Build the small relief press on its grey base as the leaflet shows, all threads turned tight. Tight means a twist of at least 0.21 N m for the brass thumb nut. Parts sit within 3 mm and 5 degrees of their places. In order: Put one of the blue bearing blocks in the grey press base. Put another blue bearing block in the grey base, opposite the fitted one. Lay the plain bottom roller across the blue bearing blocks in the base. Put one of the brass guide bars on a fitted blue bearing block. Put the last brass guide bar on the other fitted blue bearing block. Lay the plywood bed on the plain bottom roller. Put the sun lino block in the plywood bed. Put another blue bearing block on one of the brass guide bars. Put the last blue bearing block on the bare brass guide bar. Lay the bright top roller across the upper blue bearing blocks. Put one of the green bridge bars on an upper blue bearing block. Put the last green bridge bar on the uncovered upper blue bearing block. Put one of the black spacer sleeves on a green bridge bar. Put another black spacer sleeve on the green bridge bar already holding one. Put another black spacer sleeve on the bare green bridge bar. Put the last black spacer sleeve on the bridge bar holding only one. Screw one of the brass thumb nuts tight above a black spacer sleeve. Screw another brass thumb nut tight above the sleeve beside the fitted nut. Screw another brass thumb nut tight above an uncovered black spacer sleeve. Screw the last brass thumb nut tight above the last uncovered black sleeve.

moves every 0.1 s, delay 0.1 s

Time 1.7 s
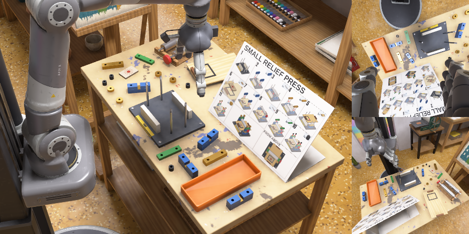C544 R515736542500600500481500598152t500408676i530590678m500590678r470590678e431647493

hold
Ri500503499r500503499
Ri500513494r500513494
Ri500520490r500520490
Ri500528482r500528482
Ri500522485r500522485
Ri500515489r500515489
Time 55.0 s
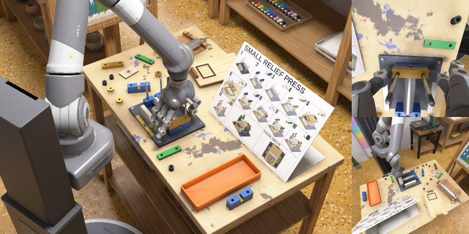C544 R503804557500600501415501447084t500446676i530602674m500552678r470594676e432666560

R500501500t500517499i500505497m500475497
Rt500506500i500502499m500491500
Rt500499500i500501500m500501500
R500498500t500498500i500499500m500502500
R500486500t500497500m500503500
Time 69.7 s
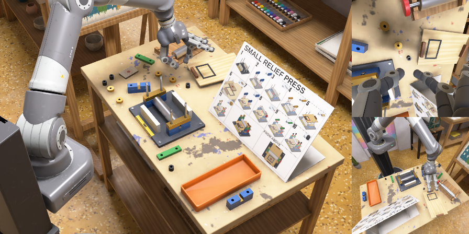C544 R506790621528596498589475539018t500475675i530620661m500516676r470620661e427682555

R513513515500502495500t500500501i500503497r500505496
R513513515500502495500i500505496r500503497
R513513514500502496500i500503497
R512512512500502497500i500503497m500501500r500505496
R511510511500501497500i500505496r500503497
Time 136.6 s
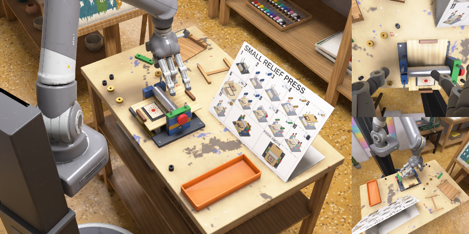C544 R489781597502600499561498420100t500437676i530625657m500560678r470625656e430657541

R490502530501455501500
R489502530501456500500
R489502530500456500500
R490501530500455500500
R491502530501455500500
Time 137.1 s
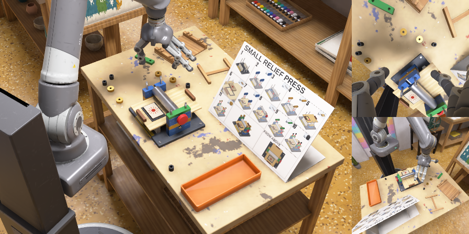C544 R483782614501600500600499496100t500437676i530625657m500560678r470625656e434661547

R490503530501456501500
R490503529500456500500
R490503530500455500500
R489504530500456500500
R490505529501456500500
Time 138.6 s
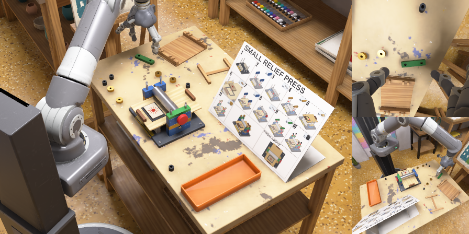C544 R467799661499600500423500563101t500437676i530625657m500560678r470625656e450692571

R499514503
hold
hold
R500499499500500500500
hold
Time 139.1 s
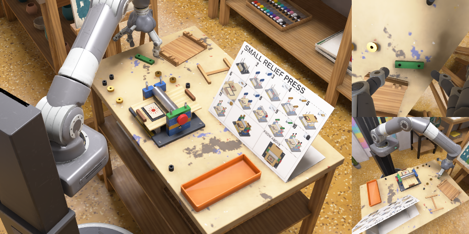C544 R467806664499600500417499555101t500437676i530625657m500560678r470625656e450697574

R500500500
R500501500
R500508500
R500515500
R501520500
R501522499
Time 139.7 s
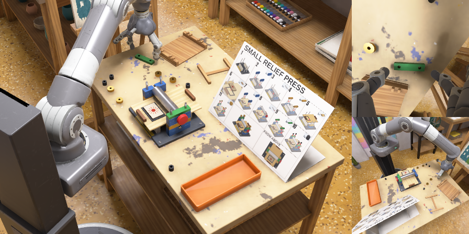C544 R467810664499600500417499555101t500437676i530625657m500560678r470625656e451699575

R500518499
R500511500
R500505500
hold
hold
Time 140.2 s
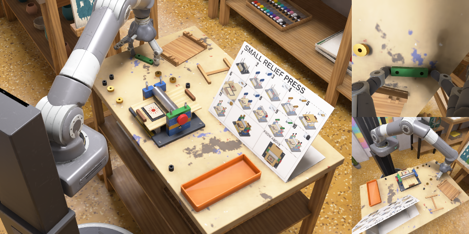C544 R467817664499600500417499555100t500437676i530625657m500560678r470625656e452703577

Rt500504500m500496500
Rt500512500m500488500
hold
Rm500489500
Rt500496500m500499500
Rt500499500i500498502m500494500r500498502
Rt500503500i500493506m500488500r500494505
Rt500507500m500486499r500493506
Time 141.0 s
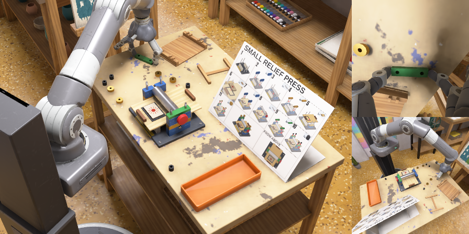C544 R467817664499600500417499555088t500441676i530624657m500553678r470624657e452703577

Ri500492506r500492506
Rt500510500i500492506m500485499r500492506
Rt500511500i500492506r500492506
Ri500492505r500492505
Ri500492505r500492505
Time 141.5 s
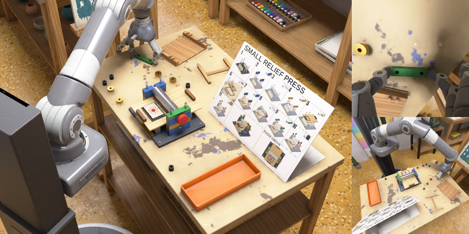C544 R467817664499600500417499555085t500443676i530611668m500551678r470611667e452703577

R500500499t500510500i500492505r500492505
R501489498i500492505r500492505
R502477493499502500500i500492505r500492505
R504469480500512500500i500493504r500491504
R506468466500523500500
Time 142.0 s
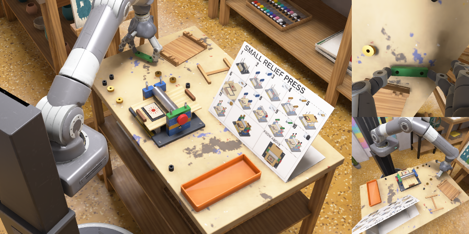C544 R468809659500600500422500562085t500443676i530599675m500551678r470599674e451695572

R508470459499531500500
R509474459499536500500
R508476459499538500500
R508476459499539500500
R508475459499539500500
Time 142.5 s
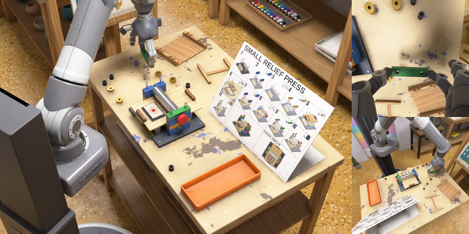C544 R472794636500600501479499598085t500443676i530597676m500551678r470595676e446672556

R508476459499538501500
R508477459499538501500
R509477458499538500500
R509478458499538500500
R508481457499538501500
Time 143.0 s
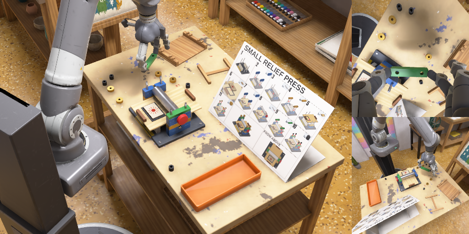C544 R476782615500600501545499589085t500443676i530597676m500551678r470595676e440660542

R509486456499535501500
R509493458498530500500
R506505469498519500500
R503514483499508500500
R502511494499503500500
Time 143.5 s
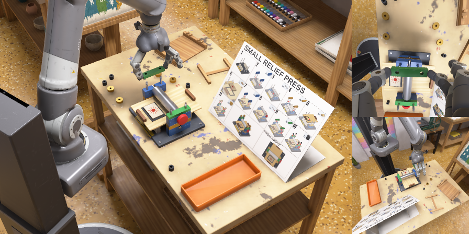C544 R480780594500600500585500553085t500443676i530597676m500551678r470595676e435652529

hold
hold
R500500500
R500501500500499499500
R500502500501500498500
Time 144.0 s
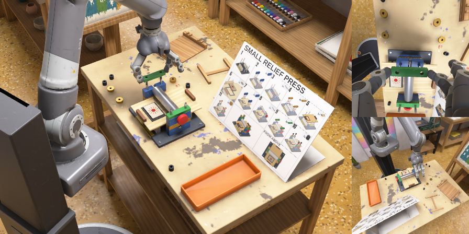C544 R481782594501600500585500553085t500443676i530597676m500551678r470595676e435653529

R500503500501500498500
R500505499
R500506500
R500505500
R500505500
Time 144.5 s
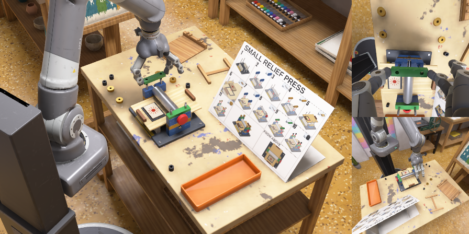C544 R481784594502600500585498553085t500443676i530597676m500551678r470595676e435653530

R500506500
R500506500
R500505500
R500505500
R500505500
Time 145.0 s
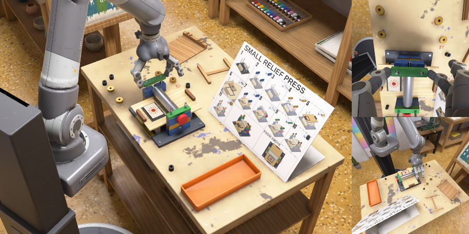C544 R481787594502600501585498553085t500443676i530597676m500551678r470595676e436654532

R500499500
hold
hold
R500500500
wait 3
R500500499
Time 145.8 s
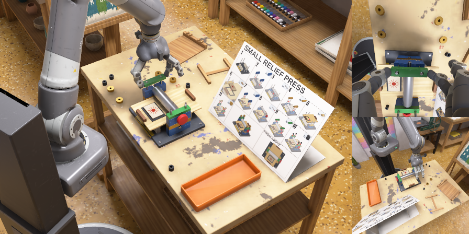C544 R481787594502600500585498553085t500443676i530597676m500551678r470595676e436654532

hold
R499502499
R500504500
R500506500
R500506500
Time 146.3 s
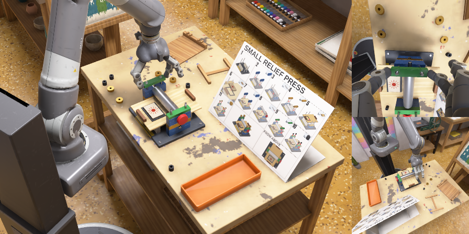C544 R480789594502600500585498553085t500443676i530597676m500551678r470595676e436654532

R500505500
R500505500
R500506499
R500505499
R500505500
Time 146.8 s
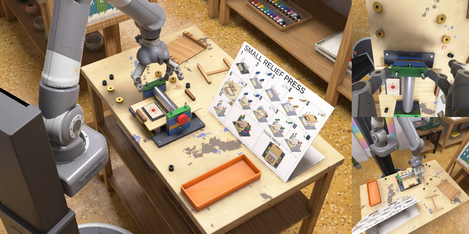C544 R481792593502600500585498553085t500443676i530597676m500551678r470595676e437655534

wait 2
R500501500t500508499m500487499r500499501
Rt500503500m500495500r500500501
Rt500499500m500501500r500500499
R500498500t500498500m500502500r500500499
R500487500t500497501m500503500
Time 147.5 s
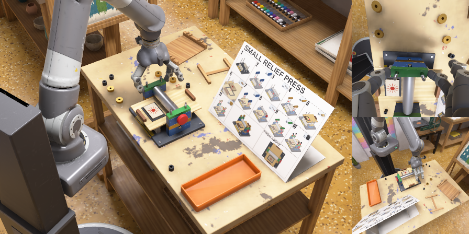C544 R480792594502600500585498553087t500442676i530597676m500552678r470595676e437655534

R501475501r500501500
R503470502500501500500t500496501i500506497m500505500r500507497
R505472504500502500500t500491499i500528481m500496500r500530482
R509478508500505500500t500499499m500488500
R512485510500508500500t500500499m500488500
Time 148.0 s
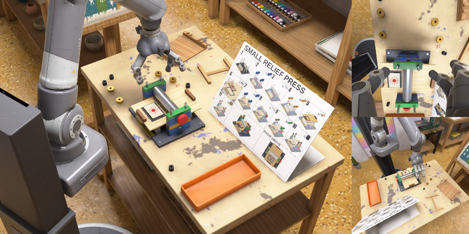C544 R482779595503600501586497551095t500435677i530612667m500554678r470612667e434652529

R514493511499510501500t500501499m500488500
R516500513499511501500t500501500m500488500
R516505513500511500500t500505500m500488500
R515508512500511500500t500511500m500488500
R514509511500511500500t500514500m500488500
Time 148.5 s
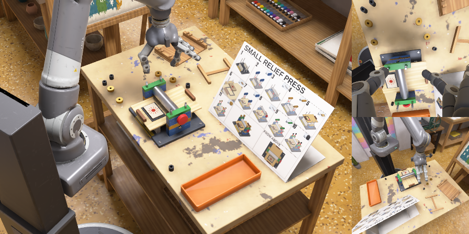C544 R490778602502600500595498532074t500437676i530625657m500535678r470624657e439657537

R514511511501511500500t500513500m500494500
R513512511501511500500t500511500m500494500
R513512510500511500500t500511500
R513512511500511500500t500512500
R512513511501512500500t500512500
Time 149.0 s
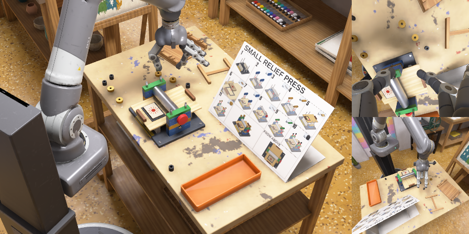C544 R497783607501600499599499513049t500453676i530625657m500525678r470624657e442662544

R512513510501512500500t500513500
R512513509501511500500t500513500
R512514510501511499500t500502499i500499500m500497499r500499500
R512514510500511499500t500504498i500497502m500493497r500497503
R511514510500511500500t500502499i500500499m500500499r500501500
